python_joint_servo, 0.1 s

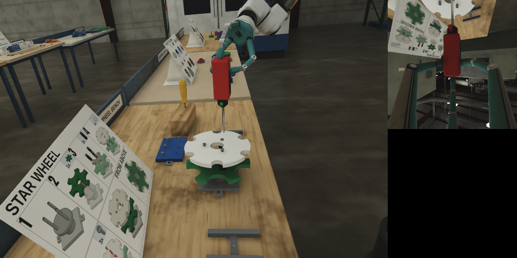R joints -26 115 -4 127 26 30 -12, 482 -136 346, 29 88 -37, -77 45 46, 43, tips 0 -30 202, 24 14 198, -22 14 198. Torso joints 476. Base. Camera 428 548 515, 18 -87 -45, -98 -16 -9
arm.servo_j([-0.461, 2.008, -0.070, 2.223, 0.449, 0.520, -0.205])
arm.gripper.move(0.043)
arm.move_thumb(0.000, -0.030, 0.202)
arm.move_index(0.024, 0.014, 0.198)
arm.move_middle(-0.022, 0.014, 0.198)
torso.move(0.476)
base.move(0.000, 0.000, 0.000)

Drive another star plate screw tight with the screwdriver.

arm.servo_j([-0.544, 1.970, 0.070, 2.317, 0.511, 0.337, -0.217])
arm.gripper.move(0.028)
arm.move_thumb(0.000, -0.017, 0.199)
arm.move_index(0.010, 0.006, 0.193)
arm.move_middle(-0.012, 0.006, 0.195)
